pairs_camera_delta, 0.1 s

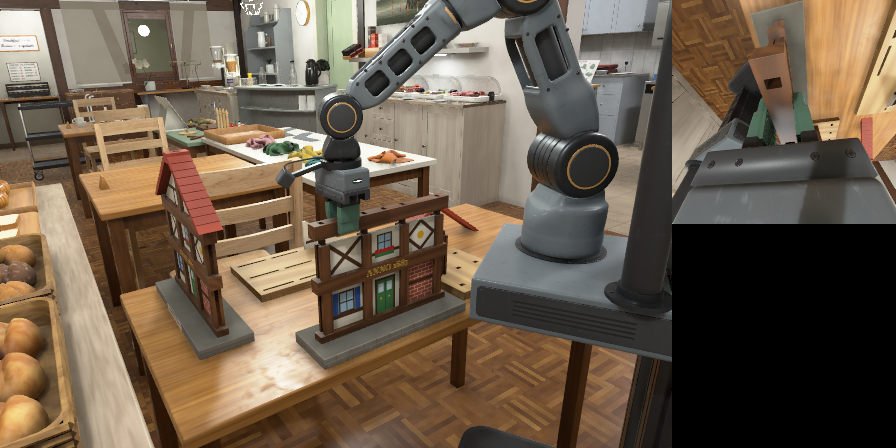R 12 -1 843, 3 94 33, -53 -27 80, 24. Base. Camera 521, -4 -94 -33

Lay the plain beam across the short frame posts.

position x=+1 y=+5 z=+1 rotation rx=+0.1 ry=+0.0 rz=-0.2 grip=-23 | base forward=+0 left=+0 turn_left=+0.0
